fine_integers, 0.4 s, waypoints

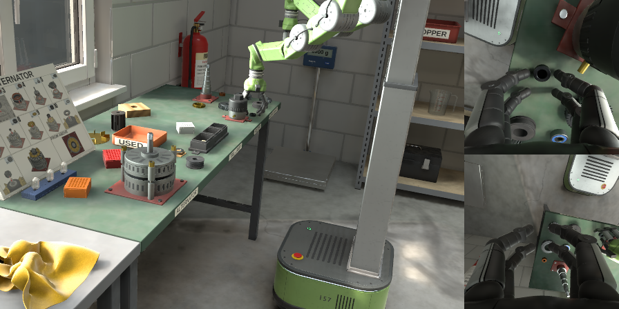R 398 -413 241, 0 0 -100, -24 97 0, 23, tips 18 -19 146, 18 20 147, -18 19 146, -18 -19 147. L 452 -108 15, 0 0 -100, 93 38 0, 37, tips 19 27 146, 18 -27 146, -18 -26 146, -18 26 146. Base. Camera -98 1928 614, 27 -89 -36, -94 -32 8
39750,-41332,24109,3733,-31163,0,2302,1816,-1941,14634,1842,1961,14654,-1842,1904,14641,-1842,-1893,14658,45243,-10788,1472,17503,26035,-27,3709,1860,2651,14604,1842,-2659,14636,-1842,-2614,14648,-1842,2613,14649,0,0,0

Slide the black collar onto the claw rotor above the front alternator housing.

39773,-41344,24103,3733,-31164,3,2329,1836,-1982,14631,1842,1998,14688,-1842,1836,14642,-1842,-1924,14667,45230,-10747,1389,17506,26027,-5,2555,1860,2151,14603,1842,-1989,14630,-1842,-1940,14645,-1842,1844,14647,3,15,1
